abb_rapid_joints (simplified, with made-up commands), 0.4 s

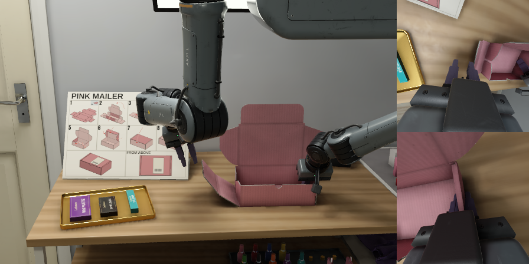R joints 10 18 -61 71 18 -44 51, 450 -111 23, 56 -2 -83, -3 -100 0, 14. L joints 3 -3 25 85 -62 -72 36, 447 258 124, 22 -27 -94, -3 -96 27, 24. Torso joints 742. Base. Camera -871 299 655, 95 -5 -32, -5 -100 0
T_ROB_R: MoveAbsJ [10.5,18.0,-60.8,71.3,17.5,-43.9,50.7], v10, fine, tool0;
T_ROB_R: g_MoveTo 13.8;
T_ROB_L: MoveAbsJ [2.5,-2.7,25.4,85.2,-62.1,-71.5,36.4], v10, fine, tool0;
T_ROB_L: g_MoveTo 23.6;
Set_torso [741.5];
Set_base [0.0,0.0,0.0];

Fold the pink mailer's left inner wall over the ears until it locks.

T_ROB_R: MoveAbsJ [10.6,17.4,-62.0,69.6,19.4,-42.1,50.6], v20, fine, tool0;
T_ROB_R: g_MoveTo 11.2;
T_ROB_L: MoveAbsJ [1.9,0.5,22.6,82.0,-57.1,-68.0,33.8], v60, fine, tool0;
Set_base [0.0,-0.1,0.0];
